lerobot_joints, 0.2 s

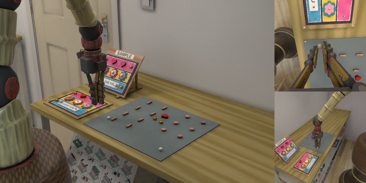R joints -52 20 34 89 -1 36 116, 381 446 81, 0 -1 -100, 90 45 0, 13. Torso joints 253. Base. Camera 83 -966 716, 29 87 -39, 95 -32 -3
{"j1.pos": -51.9, "j2.pos": 20.2, "j3.pos": 33.7, "j4.pos": 89.5, "j5.pos": -0.7, "j6.pos": 36.5, "j7.pos": 116.1, "grip.pos": 10, "t1.pos": 253.4, "forward.pos": 0.0, "left.pos": 0.0, "turn_left.pos": 0.0}

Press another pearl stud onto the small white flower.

{"j1.pos": -56.3, "j2.pos": 24.8, "j3.pos": 31.8, "j4.pos": 84.0, "j5.pos": -0.1, "j6.pos": 39.0, "j7.pos": 119.8, "grip.pos": 0, "t1.pos": 253.4, "forward.pos": -0.1, "left.pos": -0.1, "turn_left.pos": 0.0}
